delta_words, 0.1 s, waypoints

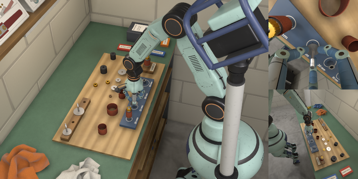R -1 1195 1172, 1 100 0, -2 0 100, 23, tips 0 -20 146, 17 10 147, -17 10 147. Base. Camera 1268, 0 69 72, 100 0 0

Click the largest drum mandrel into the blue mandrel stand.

R up 2 tipaway 0 close 1t500499500i500500500m500500499 B500500500
